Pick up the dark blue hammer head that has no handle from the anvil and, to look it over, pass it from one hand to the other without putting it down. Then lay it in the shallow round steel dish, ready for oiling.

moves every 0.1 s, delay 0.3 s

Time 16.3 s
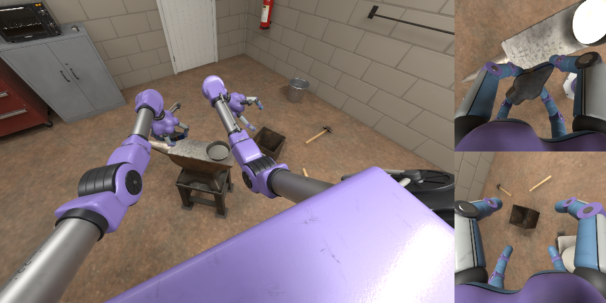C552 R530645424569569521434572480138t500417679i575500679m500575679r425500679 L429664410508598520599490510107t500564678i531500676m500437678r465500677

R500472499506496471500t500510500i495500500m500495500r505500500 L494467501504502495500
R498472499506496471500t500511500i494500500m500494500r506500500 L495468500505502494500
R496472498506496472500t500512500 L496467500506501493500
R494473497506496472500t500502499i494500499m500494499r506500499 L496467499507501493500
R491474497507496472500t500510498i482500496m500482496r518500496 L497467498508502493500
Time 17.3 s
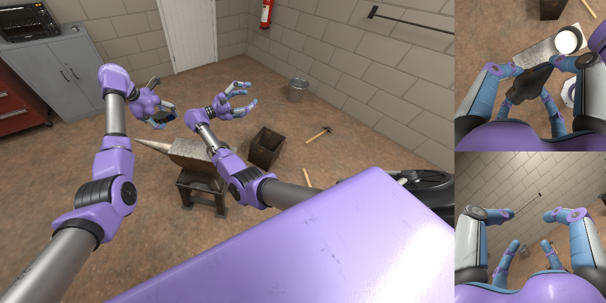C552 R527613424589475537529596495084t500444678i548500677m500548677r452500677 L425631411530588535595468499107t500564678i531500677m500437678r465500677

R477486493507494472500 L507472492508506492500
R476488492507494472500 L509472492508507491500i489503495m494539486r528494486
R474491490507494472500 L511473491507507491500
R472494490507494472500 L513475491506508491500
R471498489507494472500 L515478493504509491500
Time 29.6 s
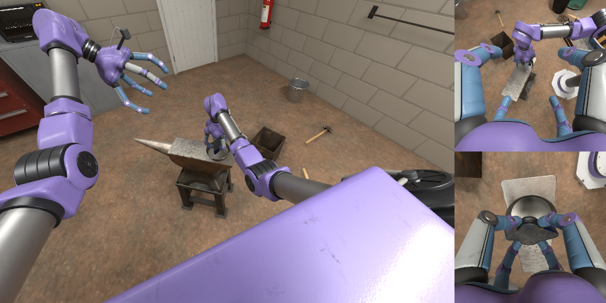C552 R489685411501600500411501454053t500463678i535500677m500535677r462500678 L435588396570571508561446442150t500585679i585500679m500415679r415500679

R499515500t499522489
R500514500t499522489
R500511500t499522489
R500508500t499523489
R500506500t499522489r535489480
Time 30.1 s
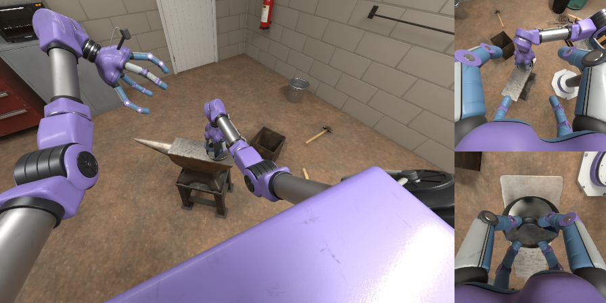C552 R489692411501600500415501448053t500463678i535500677m500535677r462500678 L435588396570571508561446442150t500585679i585500679m500415679r415500679

R500503501t499522489
Rt499522489
Rt499522489
Rt499522489
Rt499522489
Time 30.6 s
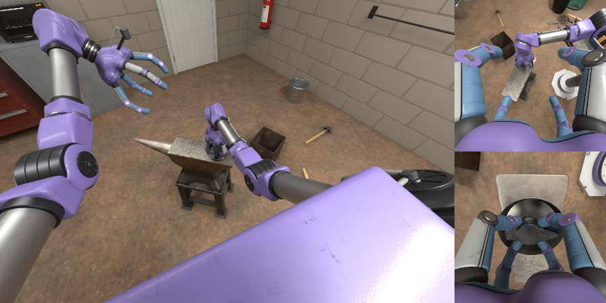C552 R489696412501600500414501448053t500463677i535500677m499535677r462500678 L435588396570571508561446442150t500585679i585500679m500415679r415500679

Rt499522489
R501505500t499512495i487501495m502487495r519496492
Rt500500501i499500500m500499500r501500500
R501505499t500498500i502500500m500502500r498500500
Rt500496500i504500500m500504500r496499500
Rt500494500i507501500m500507500r494499500
Rt500493501i509501501m501509501r493499501
Rt500495501m501506501r492499501
Rt500498501i504500501r492498502
R500500499499500499500r492498501
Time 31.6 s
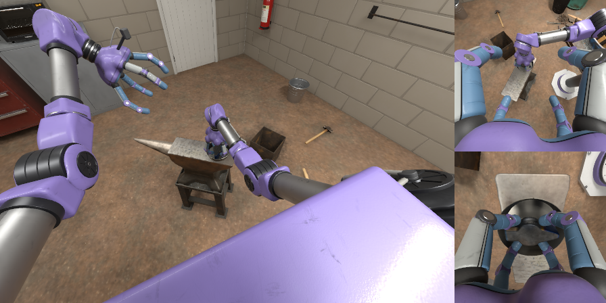C552 R489697412501600501415501448064t500457678i541500678m499541678r460501678 L435588396570571508561446442150t500585679i585500679m500415679r415500679

R500495499m500502501r491498502
R500488500
R501481500m500501500r495500501
R502473500r502501500
R505467500r504501499
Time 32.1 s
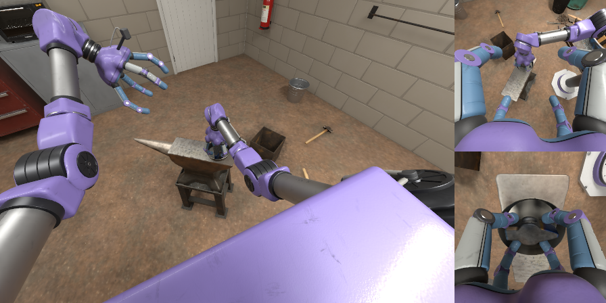C552 R489694412501600501415501448072t500454679i546500679m500546679r450499679 L435588396570571508561446442150t500585679i585500679m500415679r415500679

R511463501499500499500r505501499
R518461502
R523463503
R523468502
R520473502
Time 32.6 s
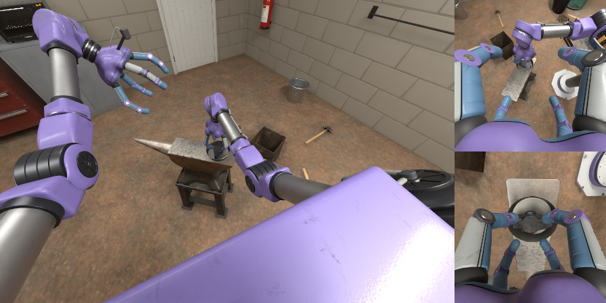C552 R492678412502600501415502448072t500454679i546500679m500546679r453500679 L435588396570571508561446442150t500585679i585500679m500415679r415500679

R516477501
R513482501499500500500
R509487500
R506492500500500500500
hold
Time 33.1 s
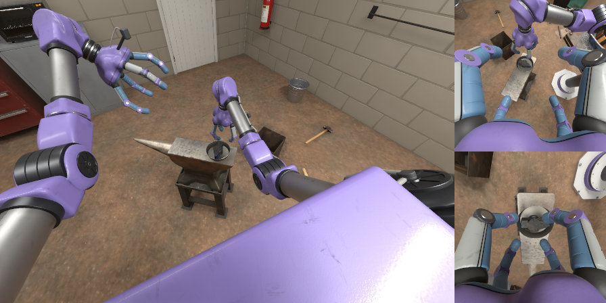C552 R503663413501600501415502448072t500454679i546500679m500546679r454500679 L435588396570571508561446442150t500585679i585500679m500415679r415500679

hold
hold
hold
hold
hold
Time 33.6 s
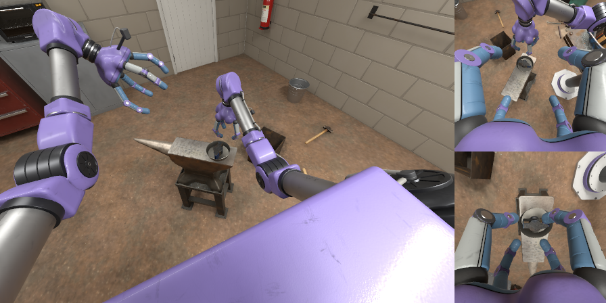C552 R505660413501600501415501448072t500454679i546500679m500546679r454500679 L435588396570571508561446442150t500585679i585500679m500415679r415500679

hold
hold
hold
hold
hold
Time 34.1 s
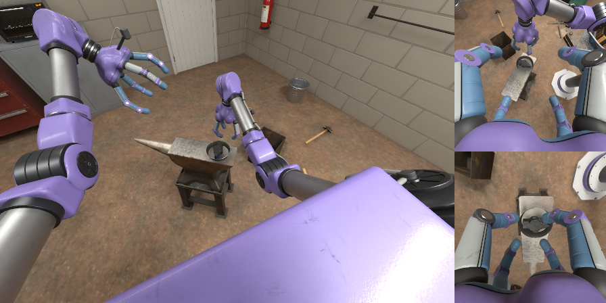C552 R505660413501600501415501448072t500454679i546500679m500546679r454500679 L435588396570571508561446442150t500585679i585500679m500415679r415500679

hold
hold
hold
hold
hold
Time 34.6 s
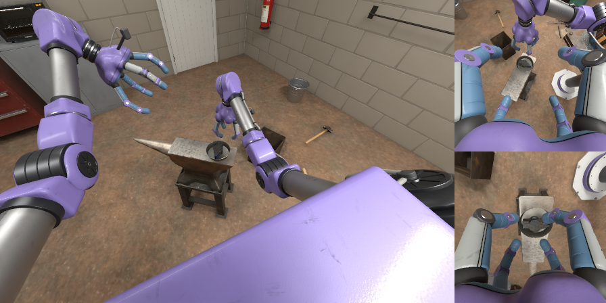C552 R505660413501600501415501448072t500454679i546500679m500546679r454500679 L435588396570571508561446442150t500585679i585500679m500415679r415500679

done
